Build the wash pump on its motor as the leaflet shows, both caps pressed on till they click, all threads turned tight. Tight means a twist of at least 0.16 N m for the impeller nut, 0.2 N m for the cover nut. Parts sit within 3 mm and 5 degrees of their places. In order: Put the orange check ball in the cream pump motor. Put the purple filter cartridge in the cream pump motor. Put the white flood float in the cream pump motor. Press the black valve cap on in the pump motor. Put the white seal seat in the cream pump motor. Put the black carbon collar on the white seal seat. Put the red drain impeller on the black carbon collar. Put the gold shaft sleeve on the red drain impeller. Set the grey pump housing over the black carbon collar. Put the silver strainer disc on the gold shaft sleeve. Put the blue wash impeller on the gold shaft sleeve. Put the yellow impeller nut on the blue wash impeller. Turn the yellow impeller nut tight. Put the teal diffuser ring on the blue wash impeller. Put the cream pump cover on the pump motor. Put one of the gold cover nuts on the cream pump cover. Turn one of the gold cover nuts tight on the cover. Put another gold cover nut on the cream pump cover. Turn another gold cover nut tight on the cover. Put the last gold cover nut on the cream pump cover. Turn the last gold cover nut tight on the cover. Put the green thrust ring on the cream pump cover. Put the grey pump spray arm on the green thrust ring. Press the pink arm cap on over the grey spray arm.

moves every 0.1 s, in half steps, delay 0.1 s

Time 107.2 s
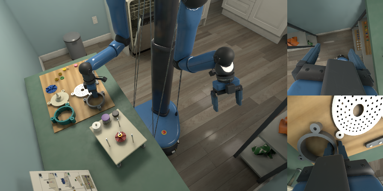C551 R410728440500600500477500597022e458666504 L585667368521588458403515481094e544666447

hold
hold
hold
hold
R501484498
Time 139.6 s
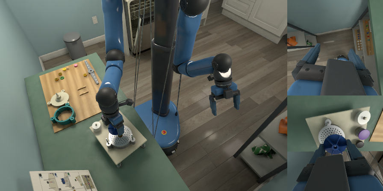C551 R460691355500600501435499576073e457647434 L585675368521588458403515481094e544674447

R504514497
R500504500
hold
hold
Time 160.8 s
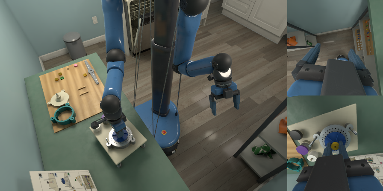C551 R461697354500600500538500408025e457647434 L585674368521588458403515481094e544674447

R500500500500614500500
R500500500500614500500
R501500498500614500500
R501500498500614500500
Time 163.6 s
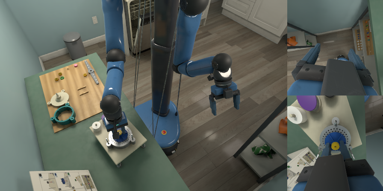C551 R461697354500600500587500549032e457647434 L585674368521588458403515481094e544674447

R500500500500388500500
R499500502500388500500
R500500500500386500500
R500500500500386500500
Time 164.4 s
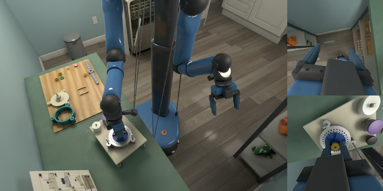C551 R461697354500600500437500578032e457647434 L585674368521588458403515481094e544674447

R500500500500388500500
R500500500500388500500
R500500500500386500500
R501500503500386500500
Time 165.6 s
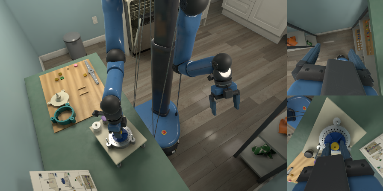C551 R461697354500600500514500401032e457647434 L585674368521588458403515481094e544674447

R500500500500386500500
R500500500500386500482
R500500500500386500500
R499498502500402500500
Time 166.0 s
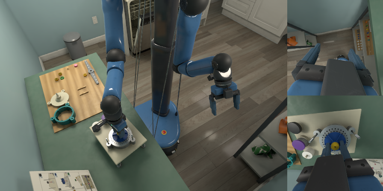C551 R461698354500600500585500447032e457646433 L585674368521588458403515481094e544674447

R499498502500482500500
R500500500500568500500
R500500500500608500500
R500500500498614499500
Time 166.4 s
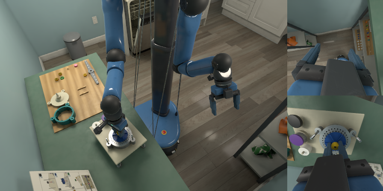C551 R461697354500600500567500425023e457646434 L585674368521588458403515481094e544674447

R500500500500614500500
R500500500500614500500
R500500500500614500500
R500500500500614500500
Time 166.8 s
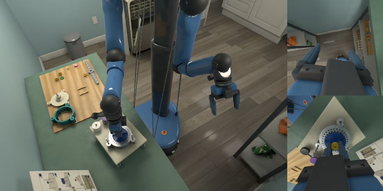C551 R461697354500600500486500401023e457647434 L585674368521588458403515481094e544674447

R500500500500614500500
R501500498500612500500
R501500498500614500500
R501500498500614500500
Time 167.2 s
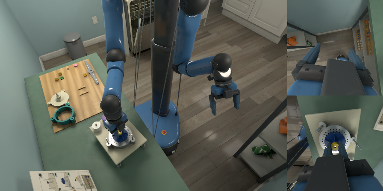C551 R461697355500600500415500447023e457647434 L585674368521588458403515481094e544674447

R501500498500614500500
R499500497500614500500
R499500497500614500500
R499500497500612500500
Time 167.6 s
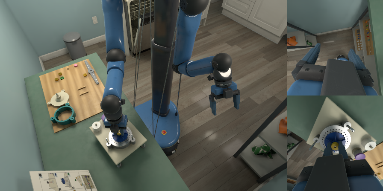C551 R461697355500600500405500530023e457647434 L585674368521588458403515481094e544674447

R499500497500612500500
R499498497500614500500
R498498499500614500500
R498498499499614502500
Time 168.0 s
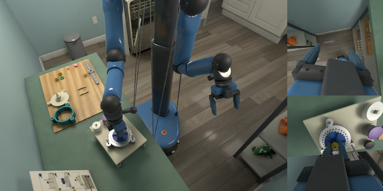C551 R461697355500600501461500592023e457647434 L585674368521588458403515481094e544674447

R498498499499614502500
R498498499499614502500
R498498499499614502500
R498498499499614502510
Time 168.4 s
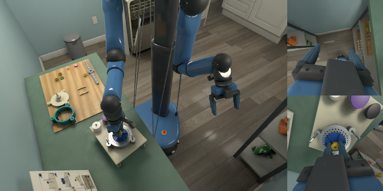C551 R461698354500600500545499589023e457647434 L585674368521588458403515481094e544674447

R498498499499614502509
R498498499499606502500
R497498501500566500500
hold
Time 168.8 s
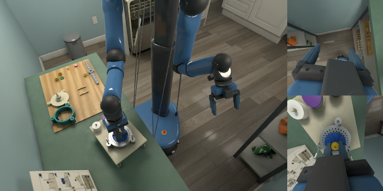C551 R461697354500600500593499538032e457647434 L585674368521588458403515481094e544674447

hold
R502500501499500502500
hold
hold
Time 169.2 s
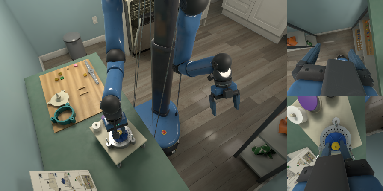C551 R461697354500600500593500536032e457647434 L585674368521588458403515481094e544674447

R500500500
hold
hold
R500500500500452500500
R500500500500404500500
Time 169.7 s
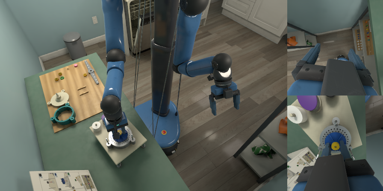C551 R461697354500600500587500550032e457647434 L585674368521588458403515481094e544674447

R500500500500388500500
R499498502500386500500
R499498502500386500500
R500500500500386500500
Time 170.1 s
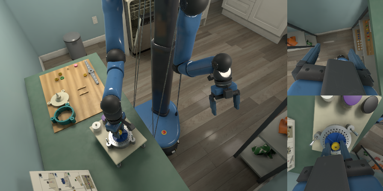C551 R461697354500600500508500600032e457647434 L585674368521588458403515481094e544674447

R500500500500386500500
R500500500500388500500
R502500501500388500500
R502500501500386500500
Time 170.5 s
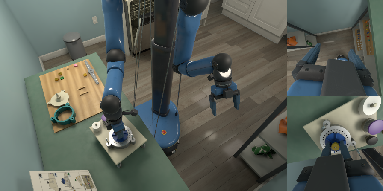C551 R461697354500600500437500578032e457647434 L585674368521588458403515481094e544674447

R500498500502386501500
R499498502502388501500
R500500500500386500500
R500500500500386500500
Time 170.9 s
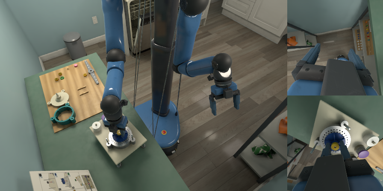C551 R461697354500600500400500502032e457647434 L585674368521588458403515481094e544674447

R500500500500388500500
R500500500500386500500
R499500502500386500500
R499498502500386500500
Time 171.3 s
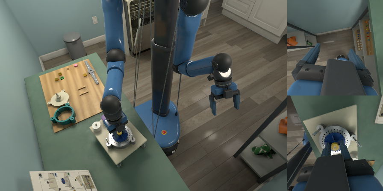C551 R461697354500600500442500418032e457647434 L585674368521588458403515481094e544674447

R500498500500386500500
R500500500500388500500
R500500500500388500500
R500500500500386500500
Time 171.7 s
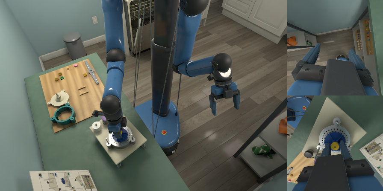C551 R461697354500600500514500401032e457647434 L585674368521588458403515481094e544674447

R500498500500386500500
R500498500500386500481
R500500500500388500500
R502500501500404500500
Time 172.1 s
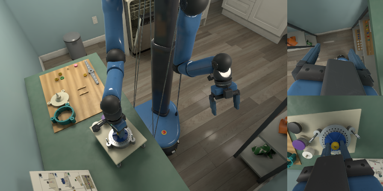C551 R461697354500600500584500446032e457646434 L585674368521588458403515481094e544674447

R502500501500482500500
R499500502500568500500
R499500502500606500500
R500500500500614500500
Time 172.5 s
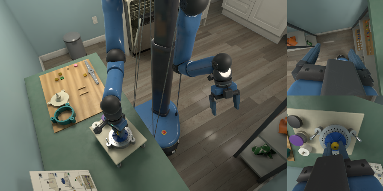C551 R461697354500600500566500425025e457647434 L585674368521588458403515481094e544674447

R500498500500614500500
R500498500500612500500
R500498500500614500500
R500498500500614500500
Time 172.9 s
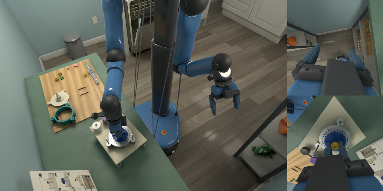C551 R461697354500600500486500401025e457647434 L585674368521588458403515481094e544674447

R500498500500614500500
R501498498500614500500
R501498498500612500500
R501498498500612500500
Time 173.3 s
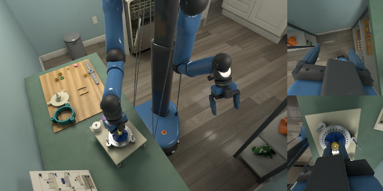C551 R461698355500600500415500447025e457647434 L585674368521588458403515481094e544674447

R501498498500614500500
R499498497500614500500
R499498497500614500500
R499498497499614502500
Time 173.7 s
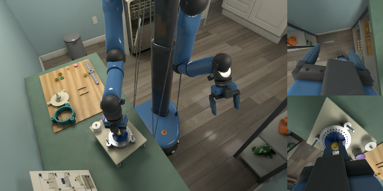C551 R461698355500600500405500530025e457647434 L585674368521588458403515481094e544674447

R499498497499614502500
R498498499500614500500
R498498499500614500500
R498498499500614500500
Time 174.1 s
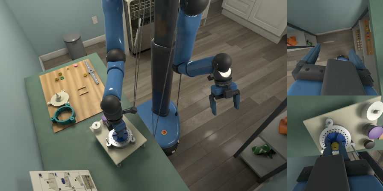C551 R461698354500600500472500596025e457647434 L585674368521588458403515481094e544674447

R498498499500614500500
R498498499500612500500
R498498499500612500500
R498498499500614500510
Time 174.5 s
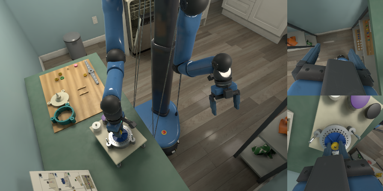C551 R461698354500600500555500584024e457647434 L585674368521588458403515481094e544674447

R498498499500614500508
R498498499500606500500
R498498499500566500500
R499500502502522501500
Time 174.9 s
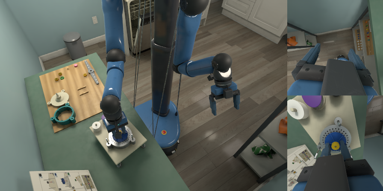C551 R461697354500600500593500537032e457647434 L585674368521588458403515481094e544674447

hold
R502500501500500500500
hold
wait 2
R499500502500452500500
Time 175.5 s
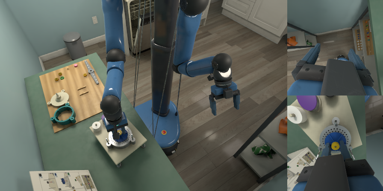C551 R461697354500600500593500536032e457647434 L585674368521588458403515481094e544674447

R500500500500404500500
R500498500500388500500
R500498500500386500500
R500500500500386500500
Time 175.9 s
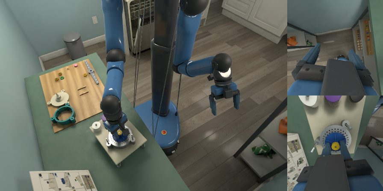C551 R461697354500600500550500587032e457647434 L585674368521588458403515481094e544674447

R500500500500386500500
R500500500500386500500
R499500502500386500500
R499500502500386500500
